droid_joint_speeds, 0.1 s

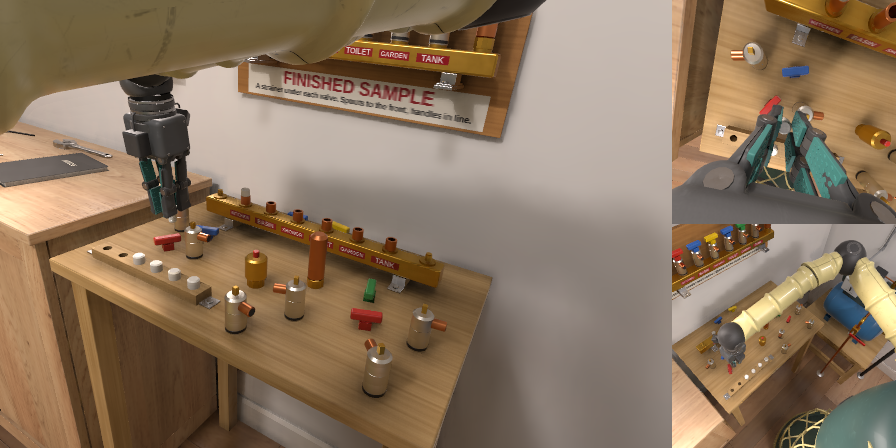R joints 102 4 77 106 92 75 -94, 561 253 864, 11 3 -99, 28 -96 0, 15. Torso joints 560. Camera 283 -379 1131, 68 61 -40, 70 -71 9

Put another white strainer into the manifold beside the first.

[0.02, 0.13, 0.02, -0.41, 0.14, 0.04, -0.55, 0.92, 0.000]
